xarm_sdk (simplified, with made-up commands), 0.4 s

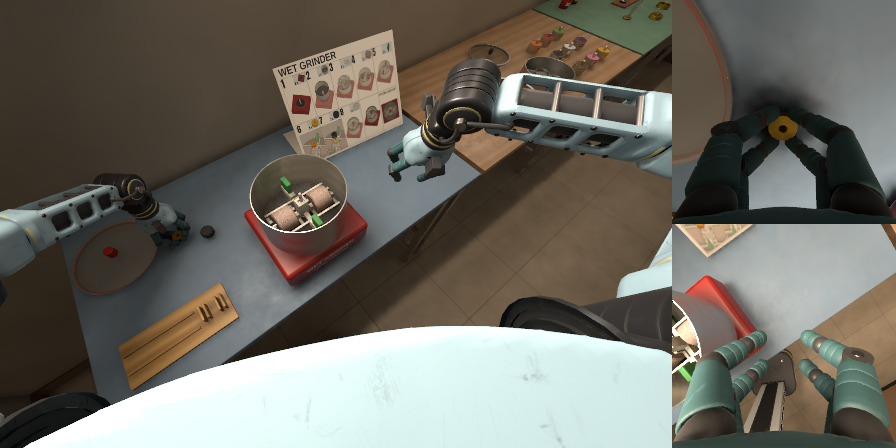R 448 -236 255, 30 0 -95, -16 -99 -5, 34, tips 18 -25 131, 19 25 131, -19 25 131, -19 -25 131. L 527 378 16, 0 0 -100, 46 -89 0, 7, tips 19 11 131, 19 -12 131, -19 -13 131, -19 9 131. Base. Camera 119 -12 675, 47 -9 -88, -19 -98 0
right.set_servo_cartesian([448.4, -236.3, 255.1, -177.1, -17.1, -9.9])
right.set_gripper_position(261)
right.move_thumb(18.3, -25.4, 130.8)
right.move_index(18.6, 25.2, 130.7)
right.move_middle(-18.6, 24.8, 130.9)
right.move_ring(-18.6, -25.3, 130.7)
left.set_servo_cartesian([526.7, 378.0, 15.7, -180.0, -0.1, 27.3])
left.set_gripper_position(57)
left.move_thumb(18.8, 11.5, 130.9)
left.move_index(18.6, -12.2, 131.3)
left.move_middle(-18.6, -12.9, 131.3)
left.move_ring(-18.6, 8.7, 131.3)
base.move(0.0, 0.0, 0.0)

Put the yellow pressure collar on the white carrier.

right.set_servo_cartesian([448.6, -236.0, 255.1, -177.1, -17.1, -9.9])
right.set_gripper_position(263)
right.move_thumb(18.3, -25.5, 130.8)
right.move_index(18.6, 24.9, 130.6)
right.move_middle(-18.6, 24.9, 130.9)
right.move_ring(-18.6, -25.1, 130.4)
left.set_servo_cartesian([525.4, 369.4, 32.0, -179.9, -0.7, 26.8])
left.set_gripper_position(0)
left.move_thumb(18.1, 5.0, 128.2)
left.move_index(18.6, -3.5, 127.5)
left.move_middle(-18.6, -3.5, 127.5)
left.move_ring(-18.6, 1.2, 127.2)
base.move(0.0, -0.1, 0.0)
